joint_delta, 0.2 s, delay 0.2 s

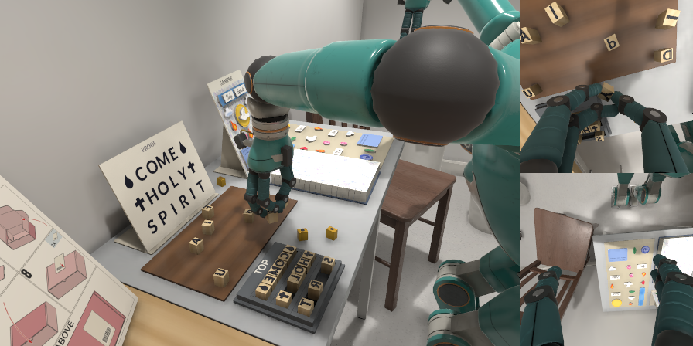R joints 154 90 -77 127 134 -104 -14, 327 -216 1043, 0 0 -100, 0 100 0, 126, tips 0 -75 146, 12 74 147, -12 74 147. L joints 147 99 -117 117 -76 78 -65, 454 344 849, 0 0 -100, -29 -96 0, 0, tips 0 15 146, 12 -14 147, -12 10 130. Torso joints 329. Base. Camera 195 842 1223, 43 -77 -47, -88 -47 -4

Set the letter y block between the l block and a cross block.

L488581523520482544848500t500492497i500508498m500501499 B500500500
